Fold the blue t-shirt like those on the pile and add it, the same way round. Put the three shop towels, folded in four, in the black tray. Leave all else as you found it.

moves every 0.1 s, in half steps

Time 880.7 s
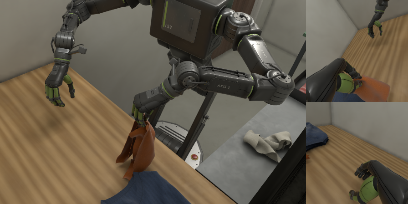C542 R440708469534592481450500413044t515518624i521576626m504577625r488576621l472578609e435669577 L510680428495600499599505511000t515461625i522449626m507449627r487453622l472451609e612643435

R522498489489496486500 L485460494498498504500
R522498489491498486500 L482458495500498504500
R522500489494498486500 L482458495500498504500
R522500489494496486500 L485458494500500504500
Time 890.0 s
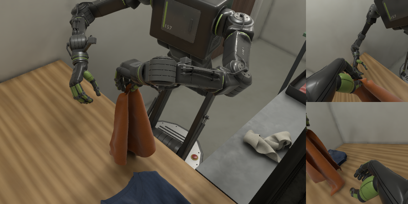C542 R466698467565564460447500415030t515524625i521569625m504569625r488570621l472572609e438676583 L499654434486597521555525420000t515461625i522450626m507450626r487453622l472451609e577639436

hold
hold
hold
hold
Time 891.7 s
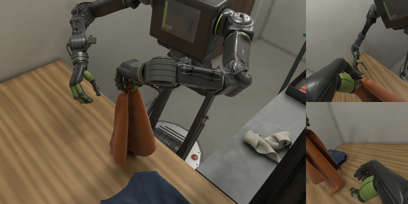C542 R466698467565564460447500415030t515524625i521569625m504569625r488570621l472572609e438676583 L499654434486597521555525420000t515461625i522450626m507450626r487453622l472451609e577639436

hold
hold
hold
hold
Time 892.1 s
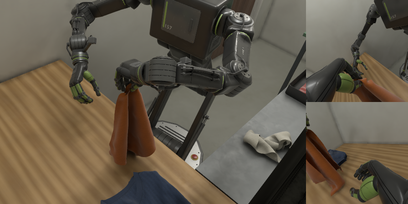C542 R466698467565564460447500415030t515524625i521569625m504569625r488570621l472572609e438676583 L499654434486597521555525420000t515461625i522450626m507450626r487453622l472451609e577639436

hold
hold
R503496495500496500500
R504492488500492500500
R507490483498486499500e496492473
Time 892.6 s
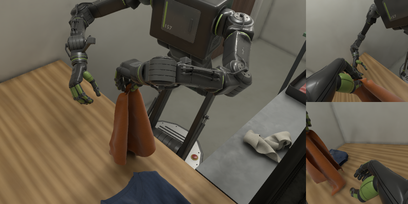C542 R466697466566564462450500414030t515524625i521569625m504569625r488570621l472572609e438676581 L499654434486597521555525420000t515461625i522450626m507450626r487453622l472451609e577639436

R506488480499484497500e494490468
R506484476499482497500
R509484473499480497500
R508482471499480497500
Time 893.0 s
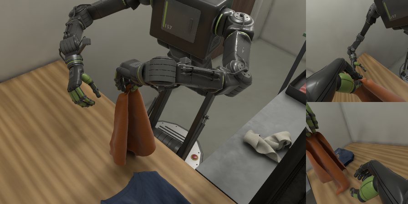C542 R468695460573562472464501407030t515524625i521569625m504569625r488570621l472572609e437674574 L499654434486597521555525420000t515461625i522450626m507450626r487453622l472451609e577639436

R508482471499480497500
R508482472499478497500
R508484472499478497500
R508484472497480496500
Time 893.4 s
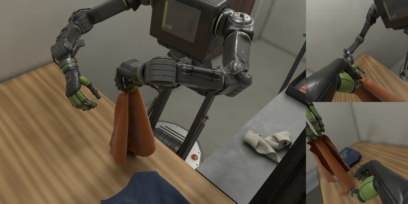C542 R469692454578560484479501402030t515524625i521569625m504569625r488570621l472572609e439675562 L499654434486597521555525420000t515461625i522450626m507450626r487453622l472451609e577639436

R508484471497480496500
R508482471499480497500
R508482472499480497500
R508486475499480497500
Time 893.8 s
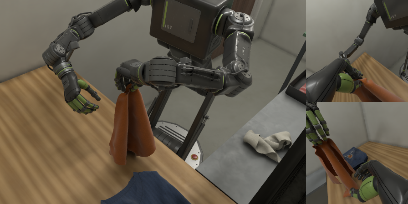C542 R470689448581558496494500400030t515524625i521569625m504569625r488570621l472572609e442674550 L499654434486597521555525420000t515461625i522450626m507450626r487453622l472451609e577639436

R509488478499482497500
R507488483498486499500
R504490488500490500500
R503494495500496500500
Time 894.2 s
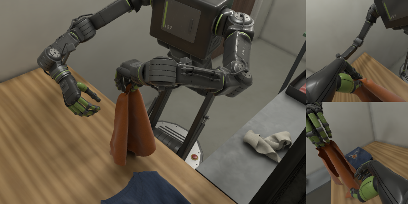C542 R471687444582558504504500400030t515524625i521569625m504569625r488570621l472572609e445671541 L499654434486597521555525420000t515460625i522450626m507450626r487453622l472451609e578639436

R503496499
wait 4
R501498503
hold
hold
hold
R501498503
R504498505500502500500t500503499r500498500l500498500
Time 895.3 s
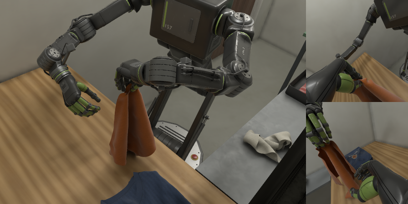C542 R471687444582558503504500400030t515524625i521569625m504569625r488570621l472572609e445671541 L499654434486597521555525420000t515461625i522450626m507450626r487453622l472451609e578639436

R509500505500506500500t501509498i500497500m500499500
R516500504501510503500t500503499i500499500m500500501
R520500506501512503500t500508499i500496500m500498500
R526502507501516503500t499496501i500501500m500501500
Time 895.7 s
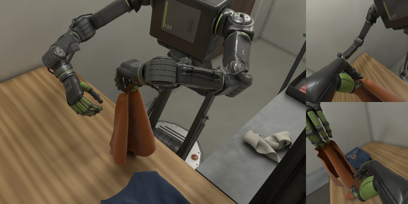C542 R474687445581558499499500400023t516530623i521567625m504569625r488568621l472570609e444673545 L499654434486597521555525420000t515461625i522450626m507450626r487453622l472451609e578639436

R529504506500518504500t500502500i500498499m500498499
R531502505500520504500t500495501i500501500m500499500
R531502505499520502500
R532502503499520502500e492500520
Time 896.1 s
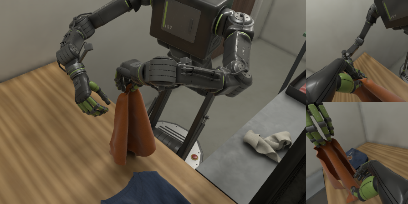C542 R480688445579560487483500401024t515528624i521567625m504567625r488568621l472570609e442675551 L499654434486597521555525420000t515461625i522450626m507450626r487453622l472451609e577639436

R530504502501520503500
R530502500501518503500
R530504500501516503500
R530504500501512503500
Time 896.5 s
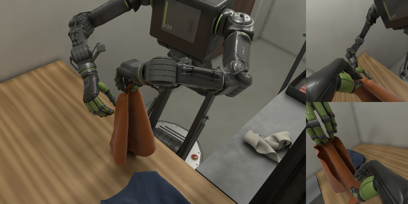C542 R486689445575562476470500405025t515527624i521567625m504567625r488568621l472570609e441675553 L499654434486597521555525420000t515461625i522450626m507450626r487453622l472451609e577639436

R530502498501510503500
R531502496501508503500
R530504495501508503500
R527504496499506502500
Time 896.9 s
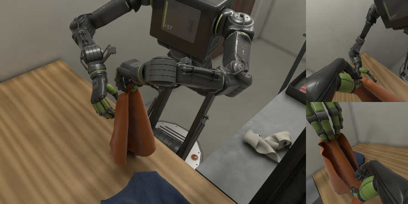C542 R492691443572563472464500407025t515527624i521567625m504567625r488568621l472570609e443676552 L499654434486597521555525420000t515461625i522450626m507450626r487453622l472451609e577639436

R527504496499506502500
R522502496502506501500
R517502498502504501500
R512500499499502502500
